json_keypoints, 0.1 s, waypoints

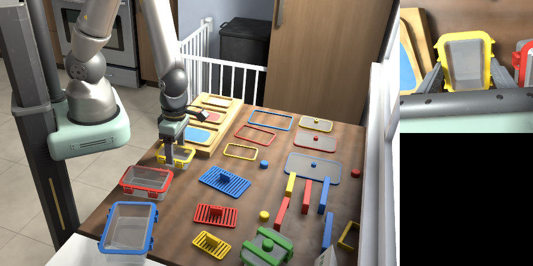R 230 -244 44, 0 0 -100, -66 -75 0, 73. Base. Camera -36 -1087 686, 31 78 -55, 93 -37 1
{"arm": {"points": [230.9, -243.9, 163.6, 261.2, -209.0, 43.5, 199.6, -278.5, 43.6]}, "base": [0.0, 0.0, 0.000]}

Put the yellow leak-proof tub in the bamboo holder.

{"arm": {"points": [249.2, -223.8, 214.0, 277.1, -192.4, 94.2, 221.7, -254.1, 93.8]}, "base": [0.2, -0.1, -0.001]}
